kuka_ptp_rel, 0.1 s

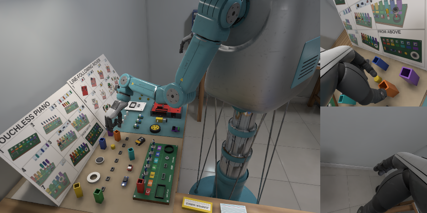R joints 64 36 -78 94 35 -68 64, 543 -165 255, 0 0 -100, 100 0 0, 96, tips 15 -12 123, 21 106 124, 4 106 125. L joints 11 12 8 77 -27 -92 95, 365 470 78, 0 0 -100, 28 -96 0, 19, tips 15 -23 124, 15 -71 125, 7 -44 74. Torso joints 494. Base. Camera -376 774 668, 67 -52 -53, -62 -78 -2

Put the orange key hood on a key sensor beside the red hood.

L: PTP_REL {A1 0.14, A2 -0.10, A3 0.03, A4 -0.57, A5 -0.13, A6 0.22, A7 0.40}
L: GRIP(19.0)
